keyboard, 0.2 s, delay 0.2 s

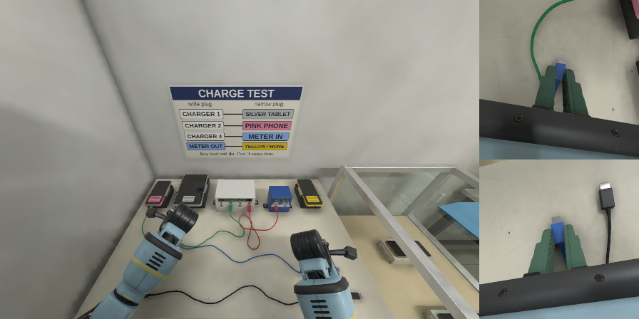R 303 610 225, 59 81 3, 6 0 -100, 15. L -293 604 350, -58 78 24, 38 0 93, 11. Base. Camera 633, 0 59 81, 100 0 0

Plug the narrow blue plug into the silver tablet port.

R> a18 r7 w10 q8 x15 L> a1 r17 w9 k5 e4 j1 x11
